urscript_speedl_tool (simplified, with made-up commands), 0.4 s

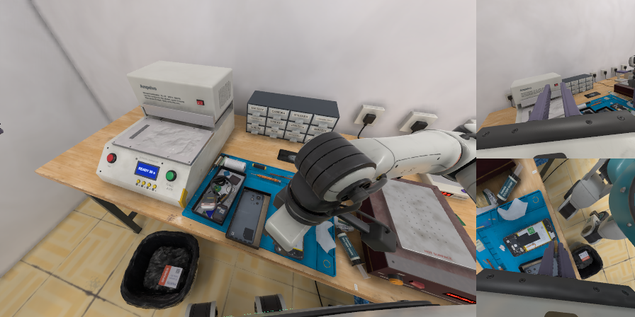R 103 392 121, 0 100 1, -76 0 -65, 9. L -370 130 195, 62 -1 79, 79 0 -62, 24. Base. Head -5 46. Camera 484, 0 72 70, 100 0 0

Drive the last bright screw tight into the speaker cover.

right: speedl(in_tool([0.000, -0.001, -0.001, 0.02, 0.00, 2.23]), a=5)
right: rq_move(255)
left: speedl(in_tool([0.000, 0.000, 0.000, 0.00, 0.00, 0.00]), a=5)
left: rq_move(207)
set_base([0.000, 0.000, 0.000])
set_head([0.00, 0.00])
